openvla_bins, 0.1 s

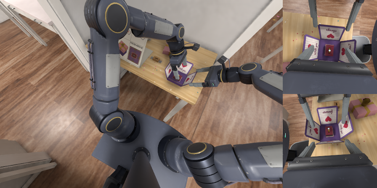R 310 -96 614, -59 -5 80, 54 -76 35, 102. L 235 -140 629, 41 59 70, -52 78 -35, 106. Base. Camera 592, 0 -42 -91

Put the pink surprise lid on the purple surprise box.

128 128 128 128 128 128 254 123 126 120 126 131 115 246 128 128 128
